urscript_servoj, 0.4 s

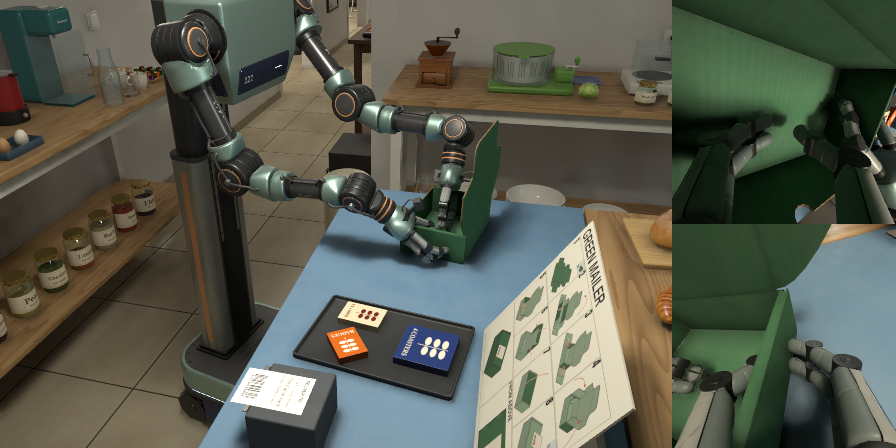R joints 11 -8 85 15 -45 75, 653 -119 31, 76 29 -58, 22 -96 -19, 8, tips 0 -13 143, 12 12 146, -12 12 145. L joints 40 -11 50 24 -83 102, 622 0 29, 7 -55 -83, 9 -83 56, 22, tips 0 19 146, 12 -20 147, -12 -20 147. Torso joints 763. Base. Camera 979 -1243 734, -41 77 -48, 89 46 -3
servoj([0.1847, -0.1370, 1.4818, 0.2665, -0.7871, 1.3058]) # right
rq_move(239) # right
set_thumb([0.000, -0.013, 0.143]) # right
set_index([0.012, 0.012, 0.146]) # right
set_middle([-0.012, 0.012, 0.145]) # right
servoj([0.6923, -0.1998, 0.8783, 0.4221, -1.4439, 1.7780]) # left
rq_move(210) # left
set_thumb([0.000, 0.019, 0.146]) # left
set_index([0.012, -0.020, 0.147]) # left
set_middle([-0.012, -0.020, 0.147]) # left
set_torso([0.763])
set_base([0.000, 0.000, 0.0000])

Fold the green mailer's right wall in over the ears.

servoj([0.3272, -0.1413, 1.5064, 0.1708, -1.1752, 1.4694]) # right
rq_move(220) # right
set_thumb([0.000, -0.019, 0.143]) # right
set_index([0.012, 0.017, 0.146]) # right
set_middle([-0.012, 0.016, 0.145]) # right
servoj([0.6886, -0.2220, 1.1077, 0.3987, -1.6402, 1.8848]) # left
rq_move(203) # left
set_middle([-0.012, -0.021, 0.147]) # left
set_base([0.000, 0.000, 0.0003])
